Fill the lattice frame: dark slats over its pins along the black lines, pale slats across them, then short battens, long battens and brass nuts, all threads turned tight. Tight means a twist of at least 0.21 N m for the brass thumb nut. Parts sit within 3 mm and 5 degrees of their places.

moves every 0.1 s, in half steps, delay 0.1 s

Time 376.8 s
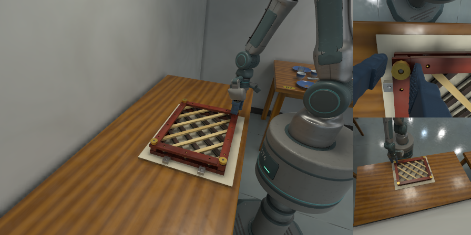C534 R575627450494600492448491415041e608479422

R520498495500388500500
R520498497500386500500
R520498501500386500500
R520498503500388500500
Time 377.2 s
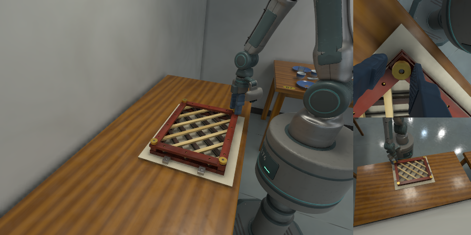C534 R579627449501600491523491403041e608480423

R516498508500388500500
R514498511500388500500
R512498514500388500500
R511498515500388500500
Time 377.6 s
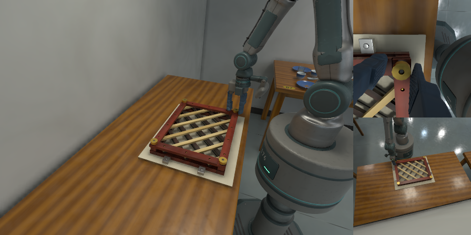C534 R582628452508600495589491456041e607480423

R506498517501386502500
R502498516500388502500
R498496512502406500500
R495496507502428500500
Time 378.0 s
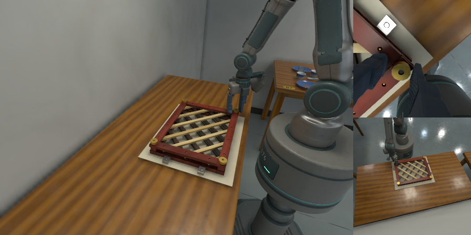C534 R583628455509600501597491522041e607480423

R495498503500458500500
R500498500500482500500
hold
hold
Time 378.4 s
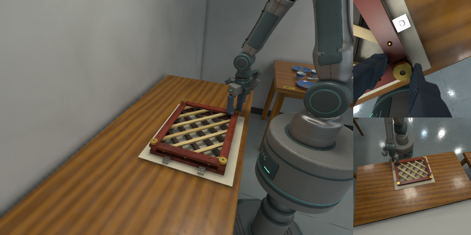C534 R582627456509600504588490547041e607480422

R501498498
R501498498500502500476
R499498497
R498498495500508500500
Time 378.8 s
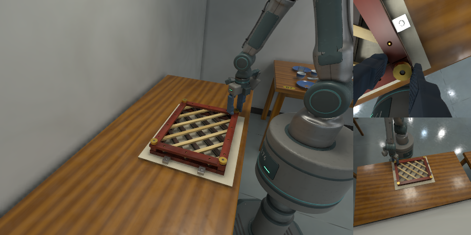C534 R582627456509600504588490546033e607480422

R501498494502528501500
R503498490502554501500
R503498488500584500500
R503498486500604500500
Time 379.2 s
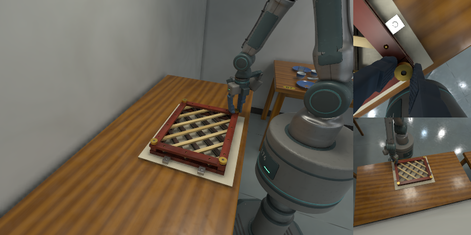C534 R582628455510600501599490514026e606480422

R499498484500612500500
R498498484500612500500
R494498485500612500500
R492498488500612500500
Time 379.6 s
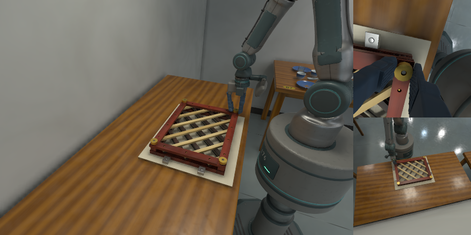C534 R581628452507600494580491440026e607480423

R490498490500614500500
R488498492500614500500
R486498496500612500500
R485498499500612500500
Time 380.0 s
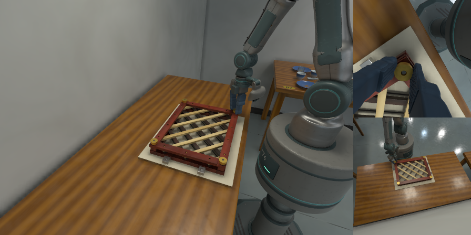C534 R579628450501600491514491401026e608480424

R486498502500612500500
R486498504500612500500
R487498507502612500500
R489498509502612499500
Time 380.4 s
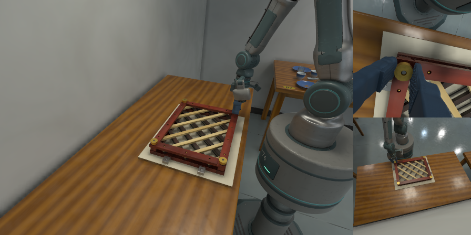C534 R576628451495600492448490415026e608480423

R491498511502612499500
R493498513501612501500
R496498514502612501500
R499498515502612501500
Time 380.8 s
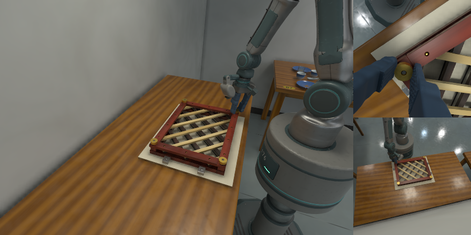C534 R575628453491600499401491486026e609479422

R502498514502610500500
R504498514502608500500
R507498513502608500500
R509498511502608499500
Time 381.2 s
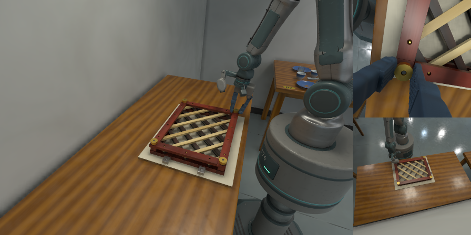C534 R575628455492600505414491550026e609479422

R511498509502606499500
R513498507501606499500
R514498505501610498500
R514498502503608499500
